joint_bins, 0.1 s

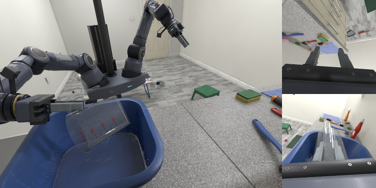R joints 33 58 25 32 38 93 65, 654 -302 216, 26 94 -20, 93 -19 33, 22. L joints -61 -13 -44 114 -66 60 72, 442 325 254, 59 32 -74, -55 83 -8, 48. Torso joints 490. Camera 1020 -298 423, -76 41 -51, 51 86 -7

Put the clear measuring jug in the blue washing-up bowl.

123 123 122 129 120 126 130 0 128 128 128 128 128 128 128 111 128
